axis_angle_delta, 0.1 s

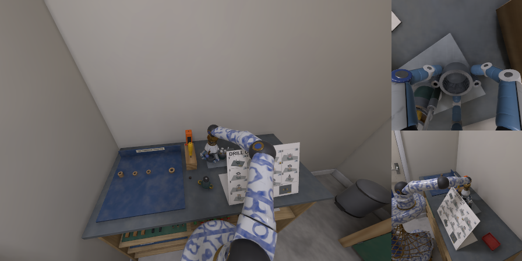R 627 -48 21, -1 1 -100, 87 49 0, 60, tips 0 -38 140, 33 19 139, -33 19 140. Base. Camera 26 140 753, 78 -11 -61, -13 -99 0

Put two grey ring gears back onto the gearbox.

position: 0.0 0.0 -0.4; rotation: 0.22 -0.95 0.22 0.1; gripper: 5.1; thumb: 0.0 0.4 -0.6; index: -0.3 -0.3 -0.5; middle: 0.3 -0.3 -0.5
base: 0.0 0.0 0.0
